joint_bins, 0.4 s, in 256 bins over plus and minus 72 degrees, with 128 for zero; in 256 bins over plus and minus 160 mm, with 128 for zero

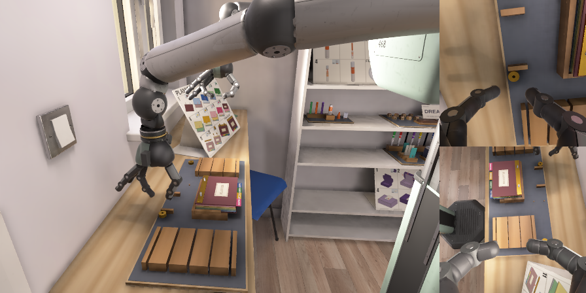R joints 100 62 -102 98 -63 32 132, 541 -247 262, 1 58 -82, 100 0 1, 30, tips 0 -25 129, 23 102 129, 0 23 131, -23 100 131. L joints 85 -5 -119 34 -70 21 122, 669 67 83, -1 0 -100, -98 19 1, 31, tips 0 25 145, 23 -102 129, 0 -24 147, -23 -103 129. Torso joints 860. Base. Camera 473 642 455, 7 -92 -38, -100 -7 0

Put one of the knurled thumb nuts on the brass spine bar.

131 128 124 128 131 129 129 62 128 128 128 128 128 128 128 128 128 128 128 128 129 130 130 132 128 126 129 63 128 128 128 128 128 128 128 128 128 128 128 128 128 128 128 128
